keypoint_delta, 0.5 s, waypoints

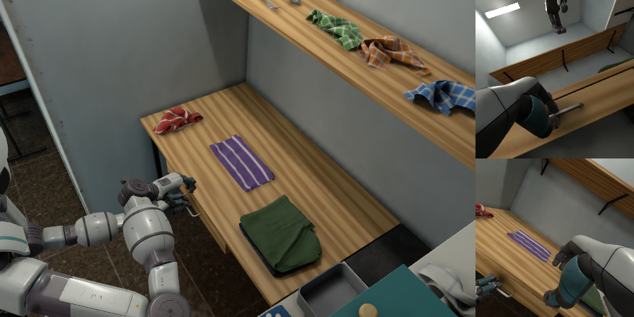R -196 1187 970, 27 94 22, 72 -35 59, 61, tips 21 17 153, 30 99 154, 6 99 155. L -209 1474 1139, 91 33 27, -29 94 -17, 0, tips 22 -51 151, 30 -70 154, 6 -64 151. Base. Camera 2212, 2 71 70, 100 -2 0

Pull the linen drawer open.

R499499499t500500500i500499500m500500500 L492497495501500499501500499t503477491i499518493m501504499 B500500500
